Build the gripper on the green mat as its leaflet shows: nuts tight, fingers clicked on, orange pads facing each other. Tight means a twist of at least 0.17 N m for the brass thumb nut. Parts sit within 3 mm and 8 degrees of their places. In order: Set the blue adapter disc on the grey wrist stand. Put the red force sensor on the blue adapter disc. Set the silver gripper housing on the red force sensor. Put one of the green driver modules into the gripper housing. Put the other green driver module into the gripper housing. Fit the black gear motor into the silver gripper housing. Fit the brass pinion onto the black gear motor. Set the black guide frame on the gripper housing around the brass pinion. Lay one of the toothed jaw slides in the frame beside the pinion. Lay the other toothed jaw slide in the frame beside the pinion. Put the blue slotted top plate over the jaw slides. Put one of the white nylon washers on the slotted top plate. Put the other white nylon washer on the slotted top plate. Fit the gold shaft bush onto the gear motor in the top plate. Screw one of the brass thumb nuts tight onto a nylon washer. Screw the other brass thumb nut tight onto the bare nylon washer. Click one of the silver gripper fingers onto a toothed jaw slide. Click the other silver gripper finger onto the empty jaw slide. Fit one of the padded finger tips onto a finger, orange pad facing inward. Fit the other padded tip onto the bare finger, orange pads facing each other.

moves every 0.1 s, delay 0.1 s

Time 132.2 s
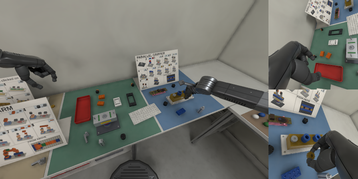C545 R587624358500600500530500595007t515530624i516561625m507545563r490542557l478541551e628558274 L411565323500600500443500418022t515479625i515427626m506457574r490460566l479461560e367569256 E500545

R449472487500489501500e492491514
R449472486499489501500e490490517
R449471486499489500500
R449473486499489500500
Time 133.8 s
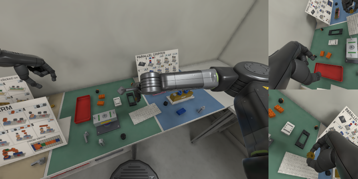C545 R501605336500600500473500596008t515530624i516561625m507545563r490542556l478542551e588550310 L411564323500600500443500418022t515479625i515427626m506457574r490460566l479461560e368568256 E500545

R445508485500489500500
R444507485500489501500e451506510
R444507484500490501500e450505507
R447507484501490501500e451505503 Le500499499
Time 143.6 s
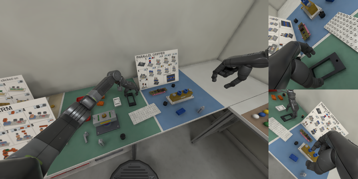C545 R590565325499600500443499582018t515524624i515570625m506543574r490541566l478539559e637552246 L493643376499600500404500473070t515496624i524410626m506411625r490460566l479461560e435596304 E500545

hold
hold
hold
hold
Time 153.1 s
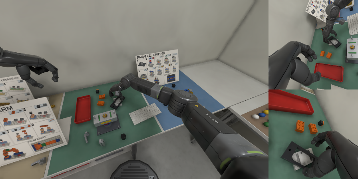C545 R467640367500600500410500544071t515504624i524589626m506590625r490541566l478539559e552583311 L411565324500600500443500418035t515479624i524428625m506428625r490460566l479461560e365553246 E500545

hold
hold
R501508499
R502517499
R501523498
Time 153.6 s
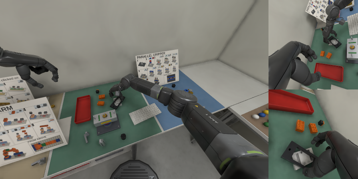C545 R467642367500600500410500544071t515504624i524589626m506590625r490541566l478539559e551583311 L411565324500600500443500418035t515479624i524428625m506428625r490460566l479461560e365553246 E500545

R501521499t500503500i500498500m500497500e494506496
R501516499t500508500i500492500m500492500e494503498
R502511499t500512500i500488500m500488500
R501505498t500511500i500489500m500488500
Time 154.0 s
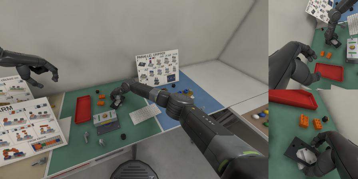C545 R467649367500600500410500544061t515509624i524584626m506585625r490541566l478539559e549586310 L411565324500600500443500418035t515479624i524428625m506428625r490460566l479461560e365553246 E500545

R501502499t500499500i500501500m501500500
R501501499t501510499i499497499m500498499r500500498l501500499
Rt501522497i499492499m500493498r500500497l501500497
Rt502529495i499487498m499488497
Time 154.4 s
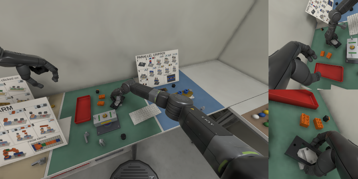C545 R467651367500600500410500544054t515512624i524581625m506581625r490541565l479539559e549587309 L411565324500600500443500418035t515479624i524428625m506428625r490460566l479461560e365553246 E500545

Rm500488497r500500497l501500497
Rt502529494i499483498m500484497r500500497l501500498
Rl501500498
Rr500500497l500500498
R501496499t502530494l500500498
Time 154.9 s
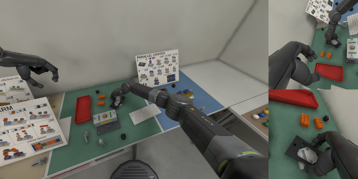C545 R467651367500600500410500544052t515513624i524580625m506580625r490540561l479539555e548587309 L411565324500600500443500418035t515479624i524428625m506428625r490460566l479461560e365553246 E500545

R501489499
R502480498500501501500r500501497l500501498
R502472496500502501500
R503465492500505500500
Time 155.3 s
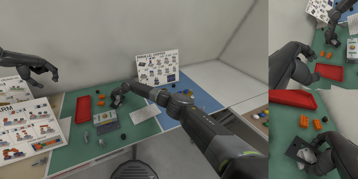C545 R467648367500600500410500545052t515513625i524580625m507580625r490540559l479539553e550586310 L411565324500600500443500418035t515479624i524428625m506428625r490460566l479461560e365553246 E500545

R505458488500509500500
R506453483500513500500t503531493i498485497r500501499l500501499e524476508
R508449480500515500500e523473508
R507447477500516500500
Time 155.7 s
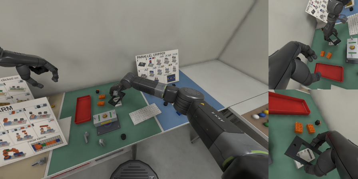C545 R469633363500600500416499554052t515513625i524580625m507580625r490541557l479540552e559579313 L411565324500600500443500418035t515479624i524428625m506428625r490460566l479461560e365553245 E500545

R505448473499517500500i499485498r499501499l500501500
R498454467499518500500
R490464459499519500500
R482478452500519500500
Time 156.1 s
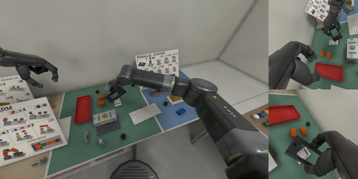C545 R470613353499600500431499572052t515513624i524580625m507580626r490542556l478542551e564570315 L411565324500600500443500418035t515479624i524428625m506428625r490460566l479461560e364553246 E500545

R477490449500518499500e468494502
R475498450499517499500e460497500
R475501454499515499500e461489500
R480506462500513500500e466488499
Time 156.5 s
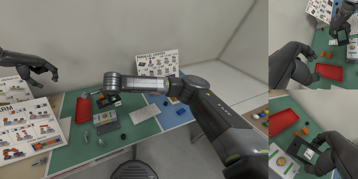C545 R462608334500600501450499587052t516513624i524580625m507580626r490542556l478542551e555567316 L411565324500600500443500418035t515479624i524428625m506428625r490460566l479461560e365553246 E500545

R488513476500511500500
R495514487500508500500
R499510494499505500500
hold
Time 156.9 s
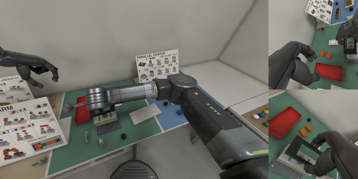C545 R456613324500600501465499593052t516513624i524580625m507580626r490542556l478542551e545566315 L412565324500600500443500418035t515479624i524428625m506428625r490460566l479461560e365553246 E500545

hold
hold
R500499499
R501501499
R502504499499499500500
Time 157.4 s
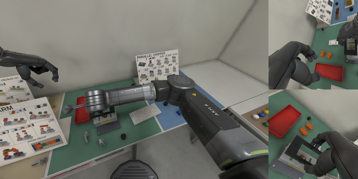C545 R456614323500600500466500594052t516513624i524580625m507580626r490542556l478542551e543567315 L412565324500600500443500418035t515479624i524428625m506428625r490460566l479461560e365553246 E500545

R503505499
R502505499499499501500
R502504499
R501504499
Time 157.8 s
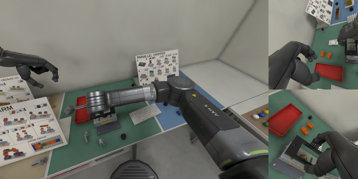C545 R456616323500600499465501594052t516513624i524580625m507580626r490542556l478542551e544568314 L412565324500600500443500418035t515479624i524428625m506428625r490460566l479461560e365553246 E500545

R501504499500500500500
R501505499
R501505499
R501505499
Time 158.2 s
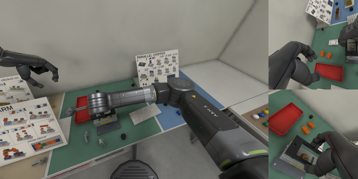C545 R456618323500600498465501594052t516513624i524580625m507580626r490542556l478542551e545569314 L412565324500600500443500418035t515479624i524428625m506428625r490460566l479461560e365553246 E500545

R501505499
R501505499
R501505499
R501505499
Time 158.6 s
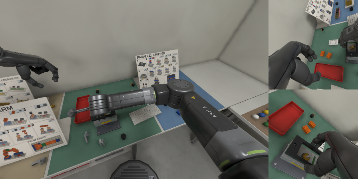C545 R456621323499600498465501594052t516513624i524580625m507580626r490542556l478542551e545571314 L412565324500600500443500418035t515479624i524428625m506428625r490460566l479461560e365553246 E500545

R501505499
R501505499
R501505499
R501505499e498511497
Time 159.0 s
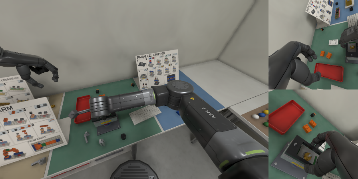C545 R456623323500600498465501594052t516513624i524580625m507580626r490542556l478542551e545572314 L412565324500600500443500418035t515479624i524428625m506428625r490460566l479461560e365553246 E500545

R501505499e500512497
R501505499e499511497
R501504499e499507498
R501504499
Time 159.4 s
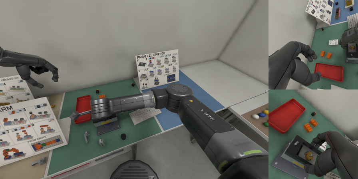C545 R456626323499600498465501594052t516513624i524580625m507580626r490542556l478542551e545576313 L412565324500600500443500418035t515479624i524428625m506428625r490460566l479461560e365553246 E500545

hold
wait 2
Lt500501501i500498501
Lt500508502i498490502m499508496
Rt502529494m499484496r500501500 Lt500519502i496480502m499522479
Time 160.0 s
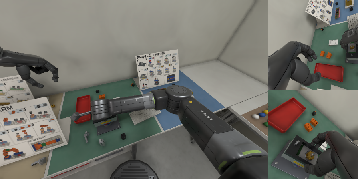C545 R456627323499600498465501594052t516513624i524580625m507580626r490542556l478542551e545578312 L412565324500600500443500418036t515479624i524428625m506428625r490460566l479461560e365553246 E500545

Lt501525500i494473499m500528459
Lt501524498i495477497m500519459
Lt500516497i495487497m501507475
Li497495498m501500488
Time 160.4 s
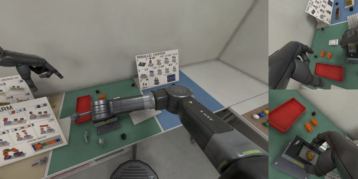C545 R456627323499600498465501594052t516513625i524580625m506580626r490543556l478542551e545577312 L412565324500600500443500418061t515504625i518400626m505456587r490460566l479461560e365553246 E500545

hold
hold
Lm500500499
R501500500t501515498i500492499m500492498
Rt500499500i500499500m500499500
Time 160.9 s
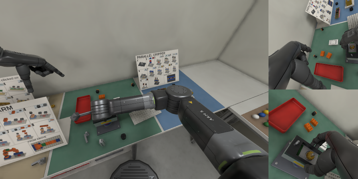C545 R456627323499600498465501594052t516513625i524580625m506580626r490543556l478542551e545577312 L412565324500600500443500418071t515512623i515395624m506456575r490460566l479461560e365553246 E500545

Ri500501500m500501500
Rt500499500i500502500m500502500
Rt500499500i500503500m500503500
Rt500498500i500503500m500503500
R501499499t500493500i500507500m500506500r500498503l501498502
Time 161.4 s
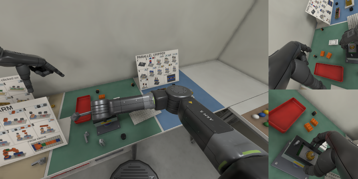C545 R456627323499600498465501594058t516510625i524583625m506583625r490543556l478542551e545578312 L412565324500600500443500418071t515512623i515395624m506456575r490460566l479461560e365553246 E500545

Rt500495500i500504500m500504500r500499503l500499503
Rt499498500r500498506l501498506
Rr500500504l500500504
R502492499l500500502 L502504500t500495501i500510501
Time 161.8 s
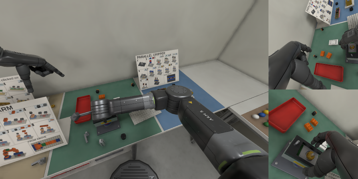C545 R456627323499600498465501594067t515505625i524588625m506587625r490541561l478540555e545578312 L412565324500600500443500418071t515512623i515395624m506456575r490460566l479461560e365553246 E500545

R503482499t500501500r500500502l500500502 L504513501t500490501i500516501
R512473500r500500502 L506524503t500488501i500515501
R527471500r500500502 L507533504t500487500i500513500
R542472501r500500502l500500501 L509540505t500488500i500514500
